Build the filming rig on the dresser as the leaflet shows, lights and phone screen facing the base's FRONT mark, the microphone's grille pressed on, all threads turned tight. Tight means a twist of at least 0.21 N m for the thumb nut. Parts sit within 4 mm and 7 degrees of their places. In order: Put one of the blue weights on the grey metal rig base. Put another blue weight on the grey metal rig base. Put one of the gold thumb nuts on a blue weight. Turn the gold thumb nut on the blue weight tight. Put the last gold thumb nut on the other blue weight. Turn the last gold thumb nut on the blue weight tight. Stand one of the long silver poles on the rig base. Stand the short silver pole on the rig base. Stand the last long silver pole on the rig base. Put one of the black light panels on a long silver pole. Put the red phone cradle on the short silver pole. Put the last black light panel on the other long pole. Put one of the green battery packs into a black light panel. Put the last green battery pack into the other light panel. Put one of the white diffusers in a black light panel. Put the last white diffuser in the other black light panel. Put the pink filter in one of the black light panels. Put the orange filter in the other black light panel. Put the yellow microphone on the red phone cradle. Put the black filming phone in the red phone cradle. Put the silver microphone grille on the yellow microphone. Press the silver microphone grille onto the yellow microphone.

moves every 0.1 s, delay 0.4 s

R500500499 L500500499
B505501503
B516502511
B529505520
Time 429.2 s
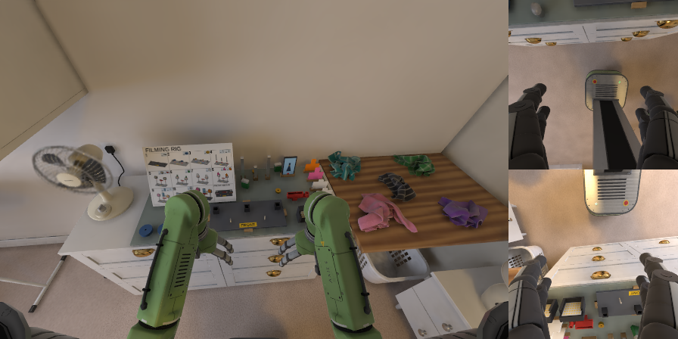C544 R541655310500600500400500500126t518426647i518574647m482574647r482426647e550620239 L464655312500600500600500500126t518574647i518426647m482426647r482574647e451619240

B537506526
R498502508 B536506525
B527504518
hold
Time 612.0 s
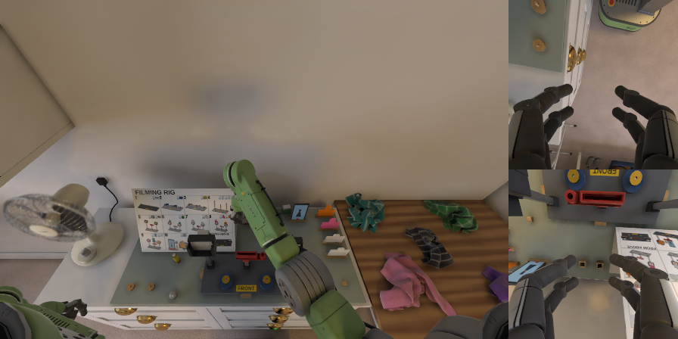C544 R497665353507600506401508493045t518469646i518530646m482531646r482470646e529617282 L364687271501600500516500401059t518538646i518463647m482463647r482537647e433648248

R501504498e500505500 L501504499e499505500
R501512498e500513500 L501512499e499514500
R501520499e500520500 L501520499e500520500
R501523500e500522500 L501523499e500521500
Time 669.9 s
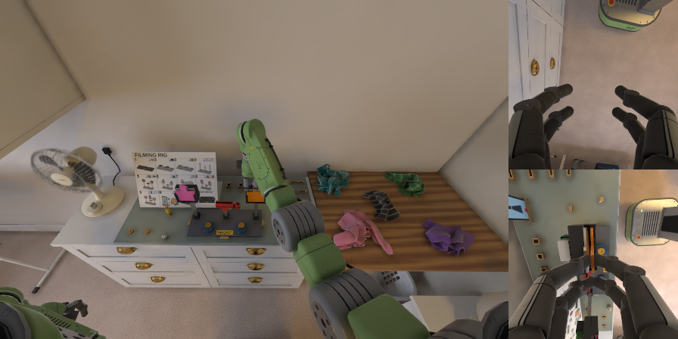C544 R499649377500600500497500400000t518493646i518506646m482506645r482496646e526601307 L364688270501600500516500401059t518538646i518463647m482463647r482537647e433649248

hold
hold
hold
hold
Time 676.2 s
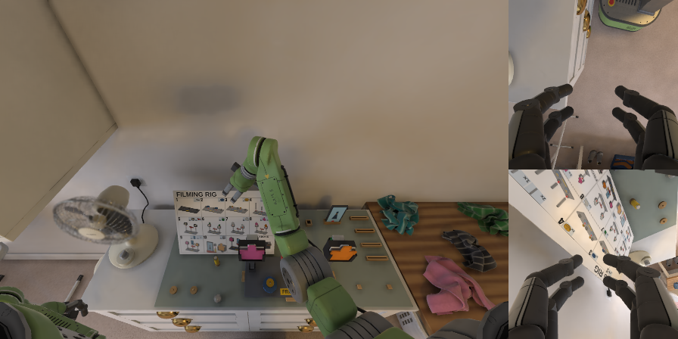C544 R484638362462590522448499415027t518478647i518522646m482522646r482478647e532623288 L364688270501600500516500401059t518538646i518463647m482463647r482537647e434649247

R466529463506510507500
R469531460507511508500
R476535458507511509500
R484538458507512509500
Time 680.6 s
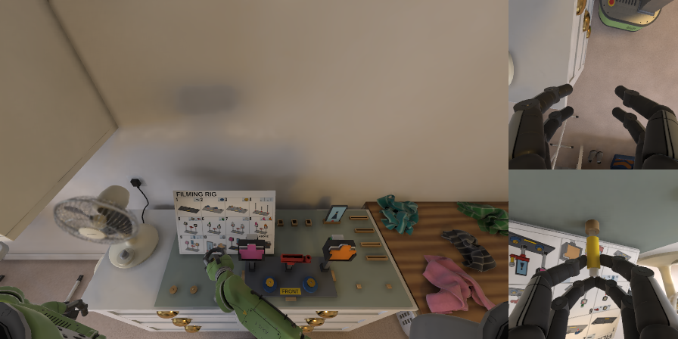C544 R461699331462562569412499453010t518487645i518514645m482506645r482497645e547651244 L364688271501600500516500401059t518538646i518463647m482463647r482537647e433649248

R525453528498538500500
R531459531498539500500
R538466531498540499500
R544471530498540499500
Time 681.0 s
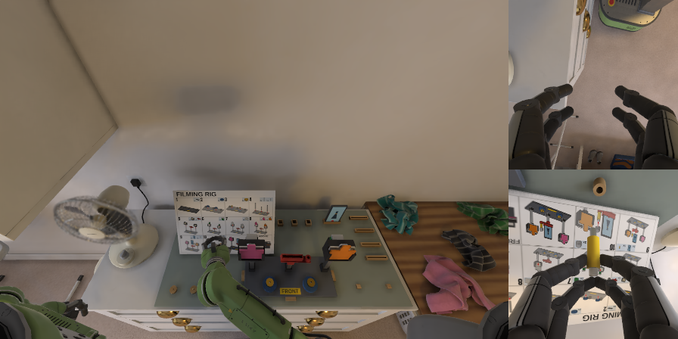C544 R466678338491563577401499489010t519487645i518514645m482506645r482497645e538648250 L364688271501600500516500401059t518538646i518463647m482463647r482537647e433649248

R549476526499539499500
R554479521499537499500
R558484514499535499500
R560488506500533499500
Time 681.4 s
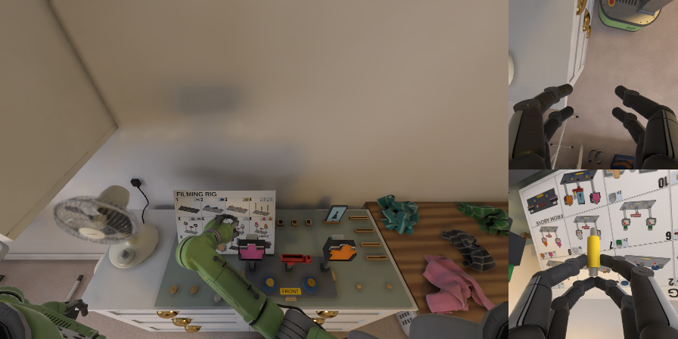C544 R484663351534565568411500545010t519487645i518514645m482506645r482497645e522641263 L364688271501600500516500401059t518538646i518463647m482463647r482537647e434649248

R560491496500530499500
R558493488500527499500 L501499499
R554497481500522499500
R549499476500519499500
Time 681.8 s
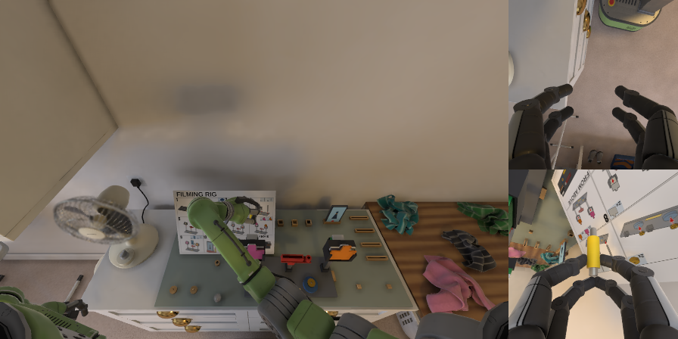C544 R508656356564565541445501583010t519487645i518514645m482506645r482497645e520634275 L364688271501600500516500401059t518538646i518463647m482463647r482537647e434649247

R547500470500517499500
R547500463500516500500
R544501459500514500500
R541503456500512499500
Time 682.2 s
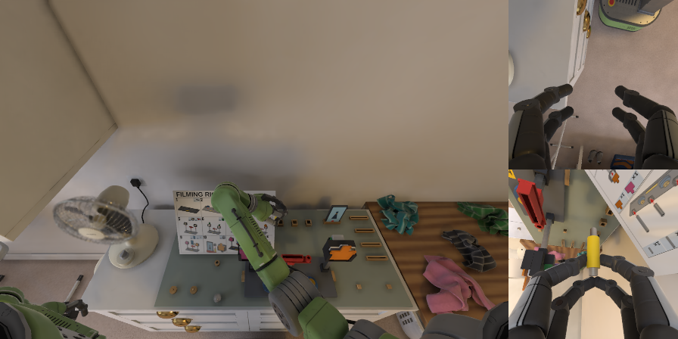C544 R531655348574565518475501597010t519487645i518514645m482506645r482497645e528630275 L364688270501600500516500401059t518538646i518463647m482463647r482537647e434649247

R532506462500509499500t499532480i501454466
R521509472499506499500i501454466
R511516484499504499500i501454466e506499490
R505524494i501454466e502504497
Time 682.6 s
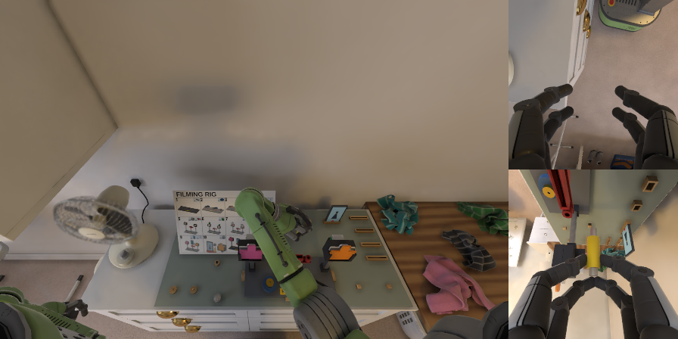C544 R549655331575566503495501600010t519488645i518514645m482506645r482497645e539622262 L364688271501600500516500401059t518538646i518463647m482463647r482537647e433649248

R502528499i501454466e500507500
R501526500i501454466
R501518499i501454466
Ri501454466
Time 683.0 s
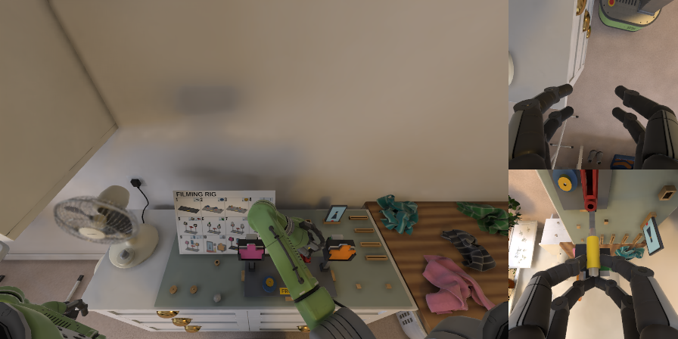C544 R555662323576565498502501600010t518487645i518514645m482506645r482497645e543623256 L364688271501600500516500401059t518538646i518463647m482463647r482537647e433649248

R501501498i501454466
Ri501454466
Ri501454466
Ri501454466
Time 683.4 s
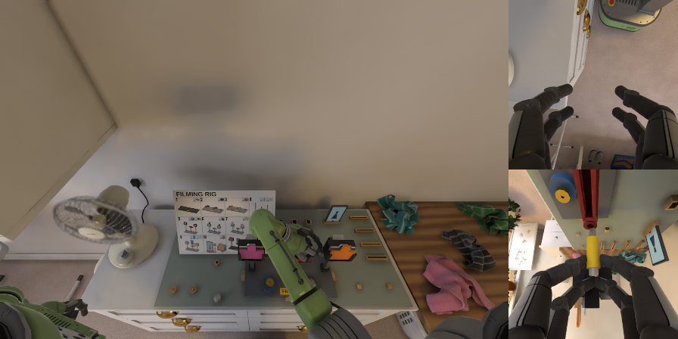C544 R555670323576565498502501600010t518487645i518514645m482506645r482497645e543626256 L364688271501600500516500401059t518538646i518463647m482463647r482537647e433649248

Ri501454466
R501500500i501454466
Ri501454466
Ri501454466
Ri502454466
Ri502454466
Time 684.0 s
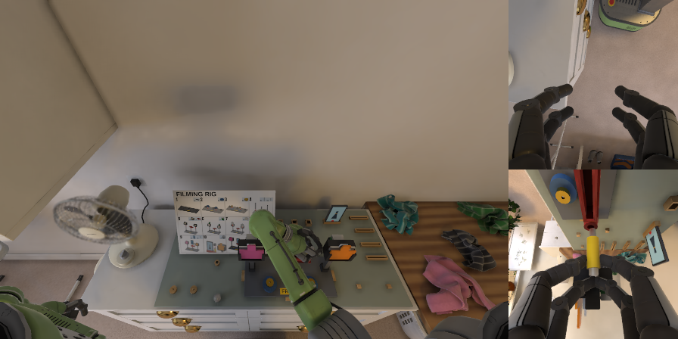C544 R555670323576565498502501600010t518487645i518514645m482506645r482497645e543626256 L364688271501600500516500401059t518538646i518463647m482463647r482537647e433649248

R501500498i502454466
R502502496501500501500i502454466
R502505495502500501500i502454466
R502507496502500500500i502454465
R501507498i502454465
R500510498i502454465
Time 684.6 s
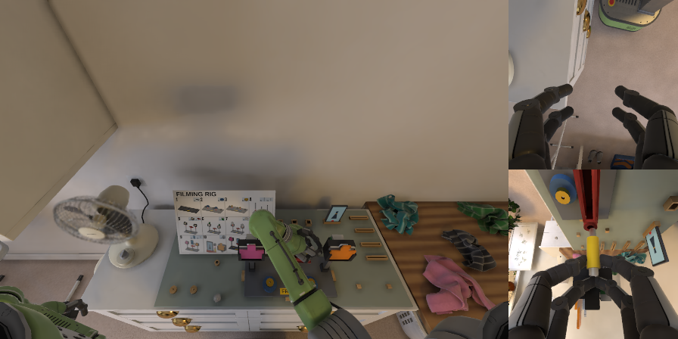C544 R555671323576565498502501600010t518487645i518514645m482506645r482497645e543626256 L364688271501600500516500401059t518538646i518463647m482463647r482537647e433649248

R500513498i502454465
hold
R502512497t502532480i500454467
hold
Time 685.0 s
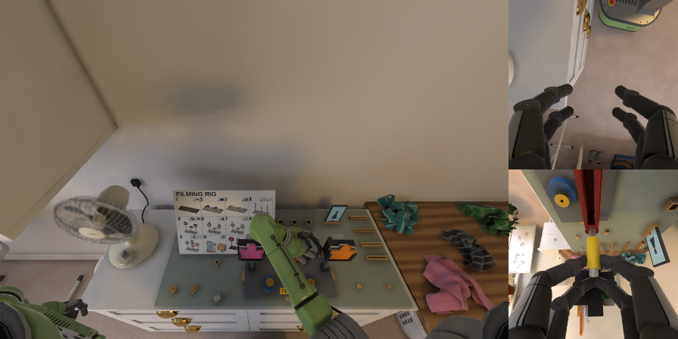C544 R555673323576565500502498600010t517488644i518514645m482506645r482497645e543628255 L364688271501600500516500401059t518538646i518463647m482463647r482537647e433649248

hold
R502507498
R502502498499500500500
R502498499500500500500
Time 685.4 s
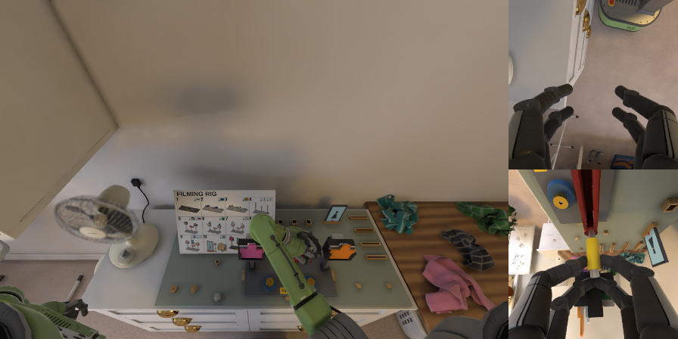C544 R555673324576565501501497600010t517488644i518514645m482506645r482497645e544629256 L364688271501600500516500401059t518538646i518463647m482463647r482537647e434649249

R501495500
R501495501
hold
hold
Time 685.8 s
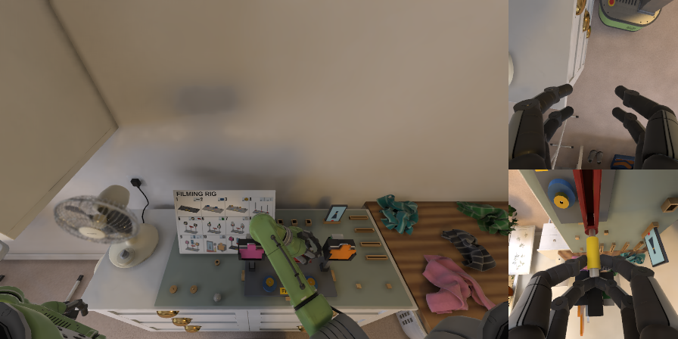C544 R555672323575566500501498600010t519488644i518514645m482506645r482497645e544628255 L364688271501600500516500401059t518538646i518463647m482463647r482537647e433649248

hold
hold
Rt499532480i501454466
R503500498
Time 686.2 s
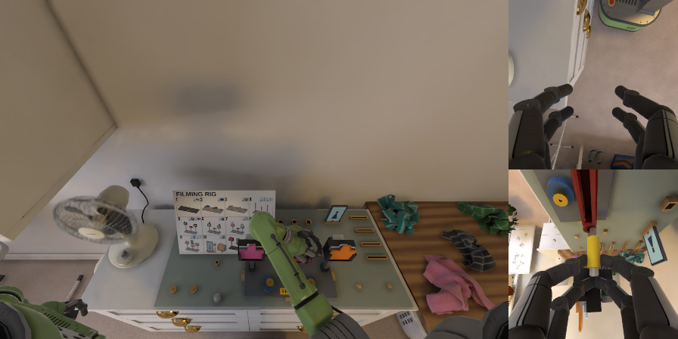C544 R555671323576565500501498600010t519488644i518514645m482506645r482497645e544627255 L364688271501600500516500401059t518538646i518463647m482463647r482537647e433649248

R507501497499500500500
R507502496498500499500
R504501497
hold
hold
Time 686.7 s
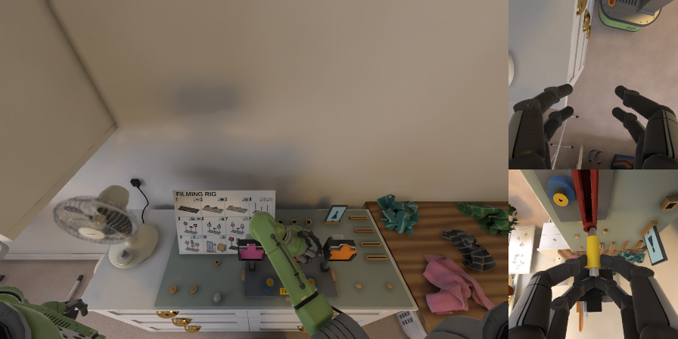C544 R556671323576565500501498600010t518488644i518514645m482506645r482497645e544628254 L364688271501600500516500401059t518538646i518463647m482463647r482537647e433649248

R502502500501500501500
R502505500501500502500
R502506499i501454465
R501506499
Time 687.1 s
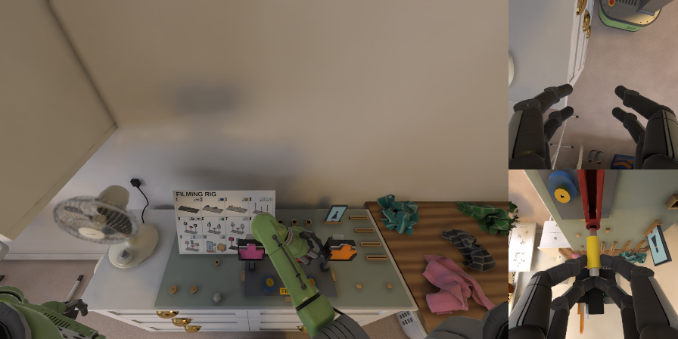C544 R557671322576565499501500600010t518488644i518514645m482506645r482497645e544628254 L364688271501600500516500401059t518538646i518463647m482463647r482537647e433649248

R500508499
R500509499500500501500
R501506499
R501502499
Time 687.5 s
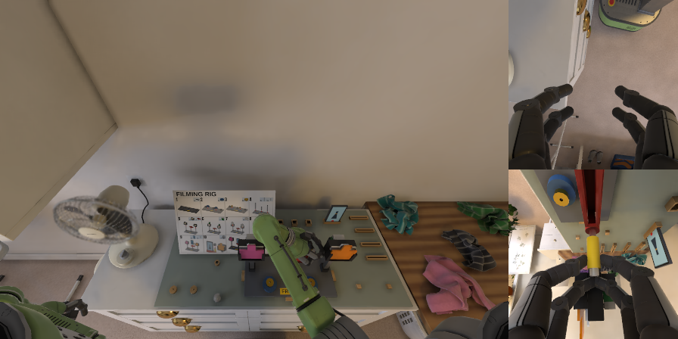C544 R557674322575566499502499600010t518488644i518514645m482506645r482497645e544629254 L364688271501600500516500401059t518538646i518463647m482463647r482537647e433649248

hold
hold
Rt500517491i501473486m500474484r500526483
Rt500499500i500499500m500499500r500501500
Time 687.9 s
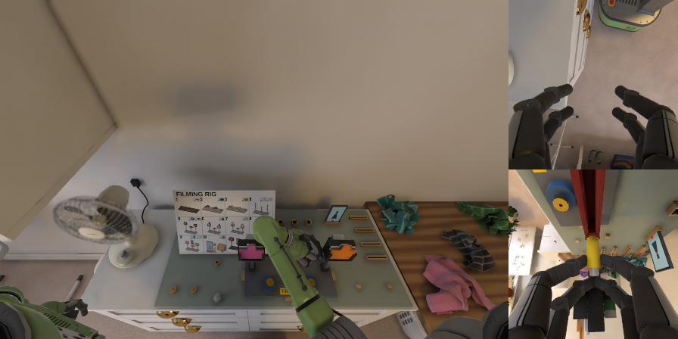C544 R557676323575566500502499600010t518488644i518514645m482506645r482497645e544630254 L364688271501600500516500401059t518538646i518463647m482463647r482537647e433649248

Ri500501500m500501500r500499500
Rt500499500i500501500m500501500r500499500
Rt500499500i500501500m500501499r500499499
Rt500498500i500501500m500501500r500499500
Rt500491501i500507500m500510500r500489500
Rt500491501m500512500r500485500
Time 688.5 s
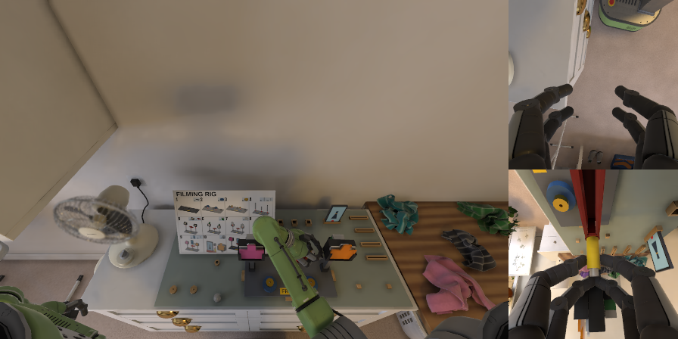C544 R557676323575567500502499600015t518486645i518517646m482509646r482495646e544631254 L364688271501600500516500401059t518538646i518463647m482463647r482537647e433649248

Rt500494501i500504500m500510500r500486500
Rt500499501i500500501m500506501r500492501
R501494499t500502501r500496501
R501484499
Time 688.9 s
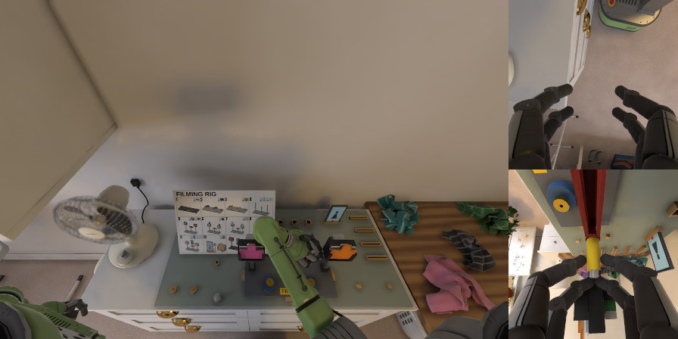C544 R557677322575567499502499600028t518478645i518522646m482516646r482487646e544631254 L364688271501600500516500401059t518538646i518463647m482463647r482537647e433649248

R502476499
R502473499
R501471499t500502499i500497499m500497499r500503499
R501469499t500506498i500491497m500491497r500509497
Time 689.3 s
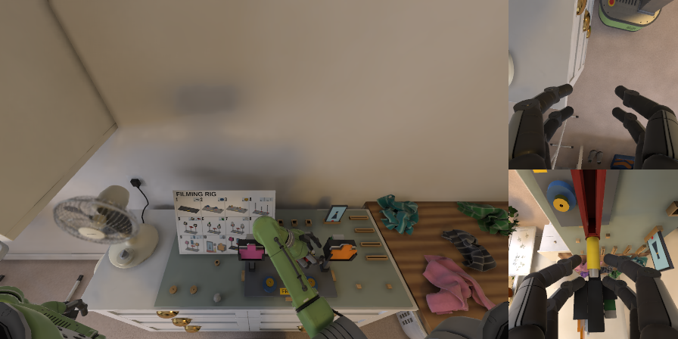C544 R557675322575567499502499600029t518478646i518522647m482522647r482479646e544629254 L364688271501600500516500401059t518538646i518463647m482463647r482537647e433649248

R503471504500500501500t500502499i500496499m500496499r500503499e499481503
R506475514500500504500t500505499i500492498m500492498r500507498e498485510
R511481528500500508500t500498502i500504502m500504502r500496502e497492521
R517488543499500512500e497496534
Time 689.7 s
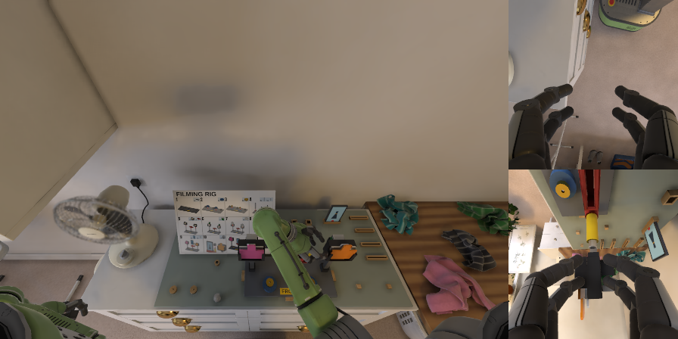C544 R557662323574567500501499600025t518479646i518520646m482520646r482480646e544622254 L364688271501600500516500401059t518538646i518463647m482463647r482537647e433649248

R522493551499500515500t500497501
R525497553499500517500
R528501552500499518500i500501500m500501500
R531505551500499520500
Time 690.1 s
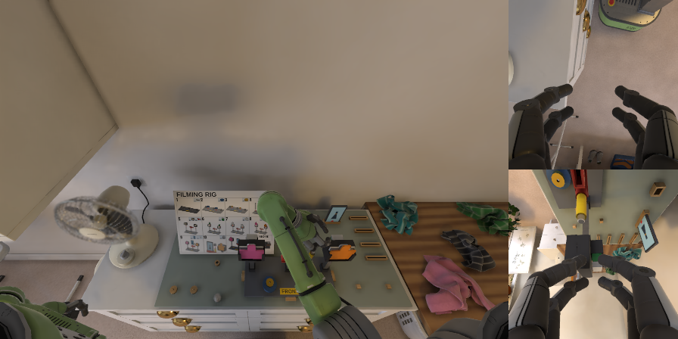C544 R560653332568573499501499600018t518482646i518516646m482516646r482484645e543618263 L364688271501600500516500401059t518538646i518463647m482463647r482537647e433649248

R533509547501499520500
R536511544502499520500
R540516540502500520500
R544520535502500520500
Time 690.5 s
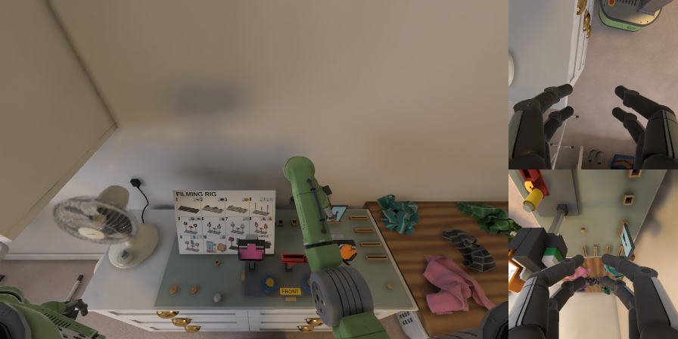C544 R570653354548588497502502600024t518480647i518520647m482520647r482480647e548615284 L364688271501600500516500401059t518538646i518463647m482463647r482537647e433649247

R543526525503499518500
R541530513503499515500e536489515
R531531504502500511500
R516527500502500506500
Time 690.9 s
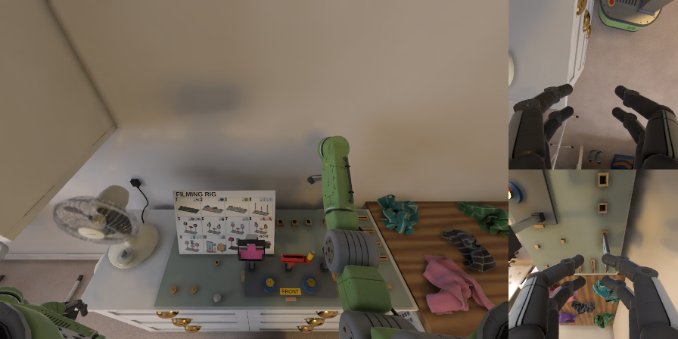C544 R585659373520598497502503600024t518480647i518520647m482520647r482480647e563610302 L364688270501600500516500401059t518538646i518463647m482463647r482537647e433649247

R504519498
R499508498
hold
hold
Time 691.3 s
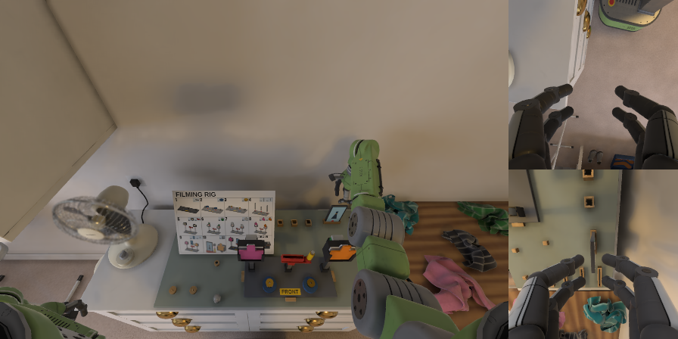C544 R599673379499600498501502600024t518480647i518520647m482520647r482480647e574607307 L363688270500600500516500401059t518538646i518463647m482463647r482537647e432649247

hold
hold
R499510498
R497521497500500499500
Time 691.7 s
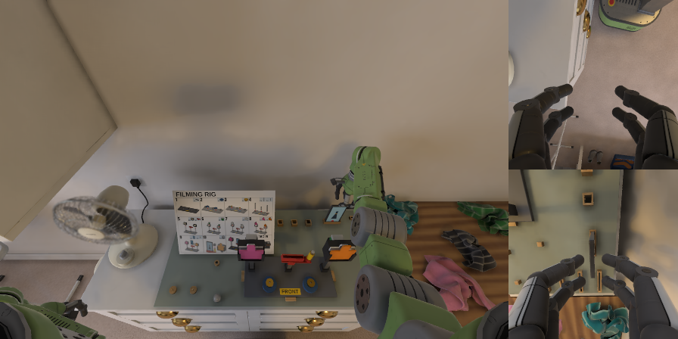C544 R600676379499600499500501600024t518480647i518520647m482520647r482480647e574608307 L364688270501600500516500401059t518538646i518463647m482463647r482537647e433649247

R497523497
R498519498t500503500i500497500m500497500r500503500
R499511498t500505500i500494500m500495500r500505500
R500504498m500495500r500505500
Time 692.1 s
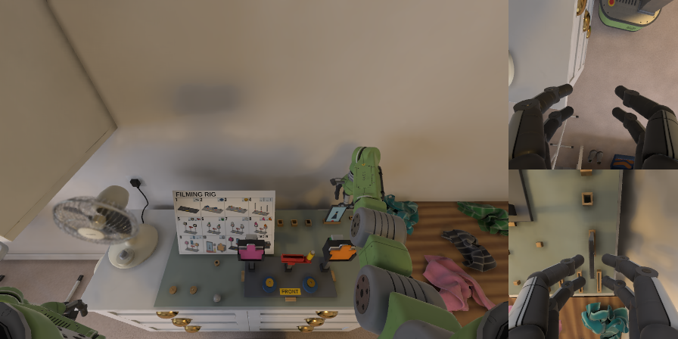C544 R599680379500600499500501600024t518480647i518520647m482520647r482480647e573610307 L364688270500600500516500401059t518538646i518463647m482463647r482537647e433649247

Rt500505500i500494500m500495500r500505500
Rt500505500i500494500m500494500r500505500
Rt500505500i500494500m500495500r500505500
Rt500505500i500494500m500494500r500505500
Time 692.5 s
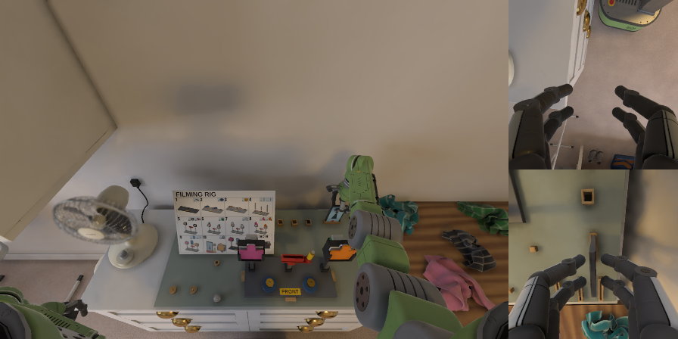C544 R599686378500600499500501600017t518484647i518517647m482517647r482483647e573611306 L364688270500600500516500401059t518538646i518463647m482463647r482537647e433649247

Rt501500500i500499500m500494500r500505500
Rt500504498i500492496m500493497r500507497
Rt500513493i500480489m500482490r500519490
Rt500521489i500470483m500472483r500529483
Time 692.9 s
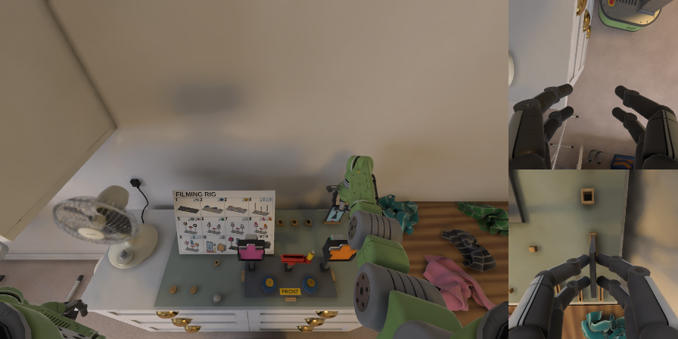C544 R599686378500600499500501600006t518489647i518511647m482511647r482489647e573611307 L364688270500600500516500401059t518538646i518463647m482463647r482537647e433649247

Rt500522488i500469481m500469481r500531481
R501497499
R501488499m500470482
R500478500r500530482
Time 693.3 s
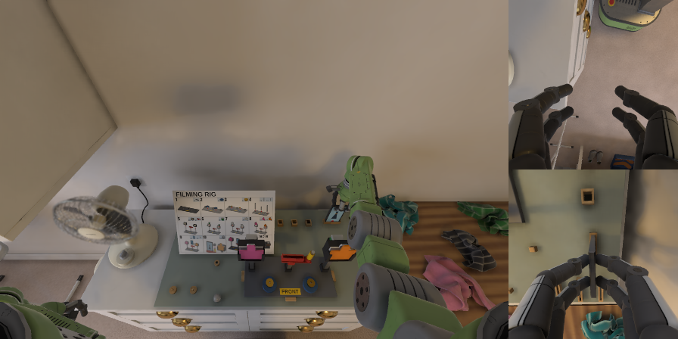C544 R598686378500600499500501600003t518490646i518509646m482509646r482491646e573611306 L364688270500600500516500401059t518538646i518463647m482463647r482537647e433649247

R492470500
R480465500500499501500
R466465500500500502500
R455466501500500502500
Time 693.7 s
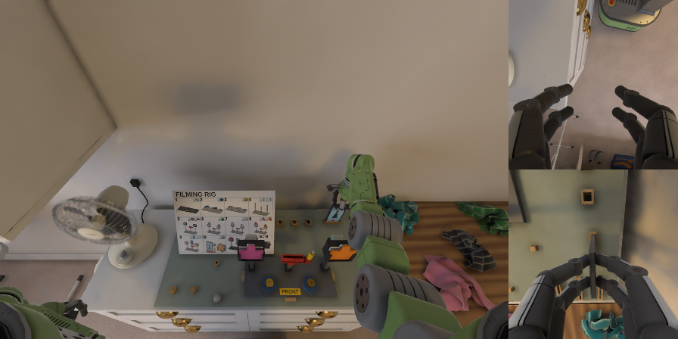C544 R599682378500600499500501600002t518491646i518509646m482509646r482491646e573611306 L364688270500600500516500401059t518538646i518463647m482463647r482537647e433649247

R450468501500500502500
R448470502500500503500
R447473502499500504500
R447474502499500503500
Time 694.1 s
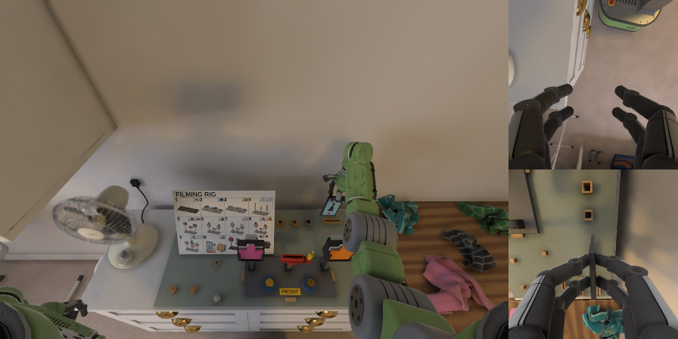C544 R585667379498600500500500600002t518491646i518509646m482509646r482491646e567610305 L364688270500600500516500401059t518538646i518463647m482463647r482537647e433649247

R448475502500500503500
R451476501500501503500
R461480500
R473485499500500501500e488490503
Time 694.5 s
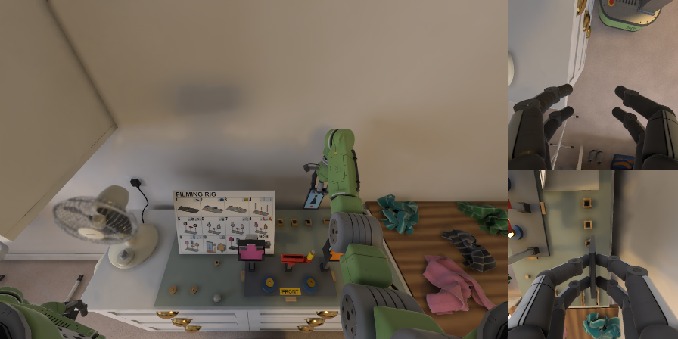C544 R563655381495600500500500600002t518491646i518509646m482509646r482491646e558607305 L364688270500600500516500401059t518538646i518463647m482463647r482537647e433649247

R487492499e494493502
Re499497502
R502499499500500501500
hold
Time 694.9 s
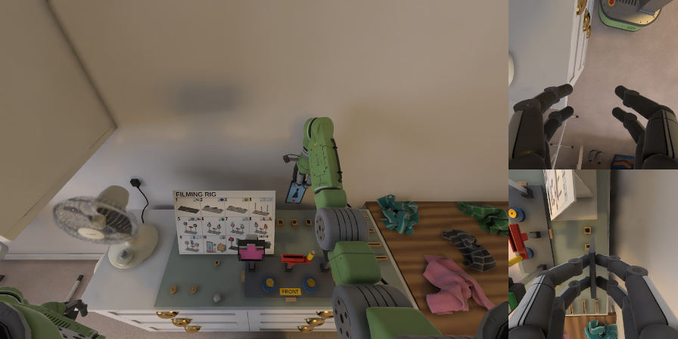C544 R545647381492600500501500600002t518491646i518509646m482509646r482491646e550604306 L364688270501600500516500401059t518538646i518463647m482463647r482537647e433649247

B499500500
B492500500
B479501500
B465502501
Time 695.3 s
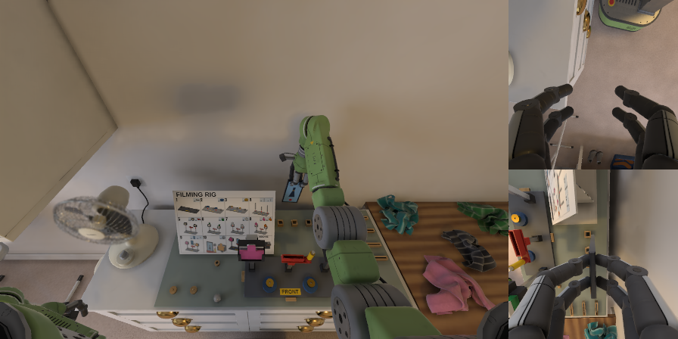C544 R544647382492600500501500600002t518491646i518509646m482509646r482491646e550603307 L364688270500600500516500401059t518538646i518463647m482463647r482537647e433649247

B453503501
B444503501
B440503501
B442503501
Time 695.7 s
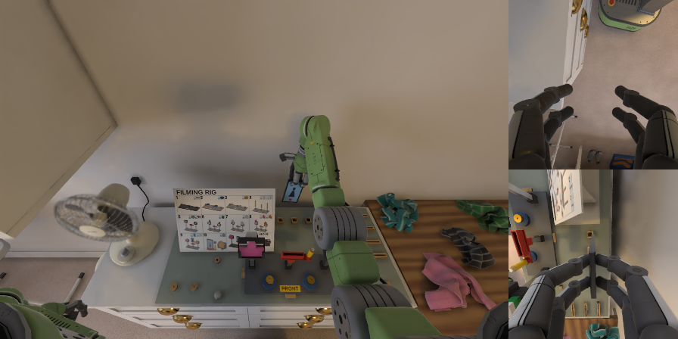C545 R544648380492600499501501600002t518491646i518509646m482509646r482491646e550603302 L364688268500600499516499401059t518538646i518463647m482463647r482537647e433649243

B449502500
Ri500470482m500470481r500530481 B459502500
B471502500
B485501501
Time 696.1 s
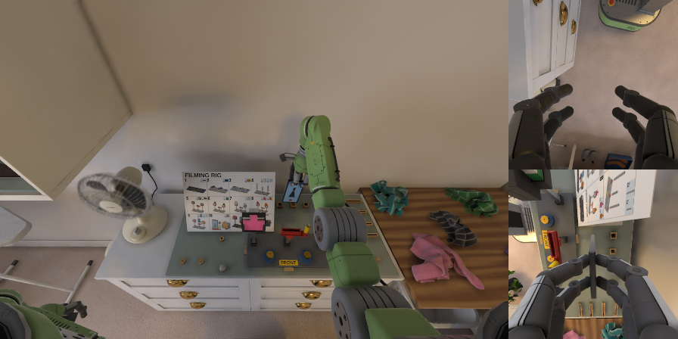C544 R544646382492600501501499600002t518491646i518509646m482509646r482491646e550604308 L364688271501600501517501401059t518538646i518463647m482463647r482537647e433649249

hold
hold
hold
hold
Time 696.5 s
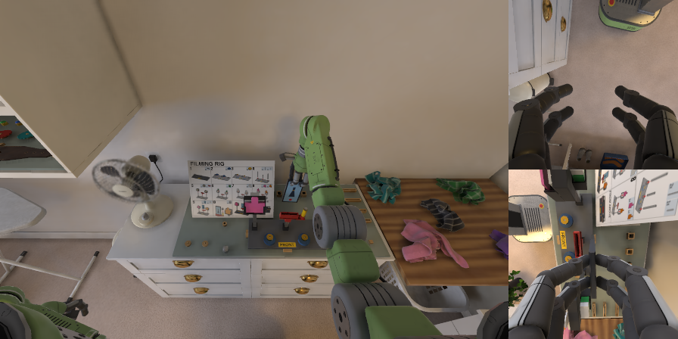C544 R544646383492600501501500600002t518491646i518509646m482509646r482491646e550603309 L364688272501600501516501401059t518538646i518463647m482463647r482537647e433649250

hold
hold
hold
hold
